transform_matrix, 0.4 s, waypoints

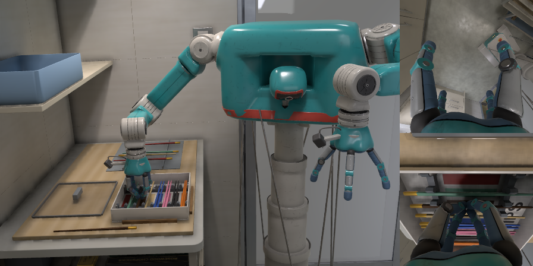R 339 -404 825, 1 1 -100, -91 42 -1, 3, tips 0 -7 123, 9 0 122, 0 10 123, -10 0 123. L 503 204 1010, 0 0 -100, 0 -100 0, 126, tips 0 73 123, 73 0 123, 0 -73 123, -73 0 123. Base. Camera 1394 208 1387, -89 -34 -29, -35 94 -4
right matrix: -0.422 -0.906 0.012 0.339 -0.906 0.423 0.009 -0.404 -0.013 -0.007 -1.000 0.825; gripper: 0.003; thumb: 0.000 -0.007 0.123; index: 0.009 0.000 0.122; middle: 0.000 0.010 0.123; ring: -0.010 0.000 0.123
left matrix: 1.000 0.001 -0.002 0.503 0.001 -1.000 0.000 0.204 -0.002 0.000 -1.000 1.010; gripper: 0.126; thumb: 0.000 0.073 0.123; index: 0.073 0.000 0.123; middle: 0.000 -0.073 0.123; ring: -0.073 0.000 0.123
base: 0.000 0.000 0.000

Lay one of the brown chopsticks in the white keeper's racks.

right matrix: -0.422 -0.907 0.012 0.339 -0.907 0.422 0.010 -0.404 -0.014 -0.007 -1.000 0.824; gripper: 0.016; thumb: 0.000 -0.015 0.123; index: 0.014 0.000 0.123; middle: 0.000 0.014 0.123; ring: -0.014 0.000 0.123
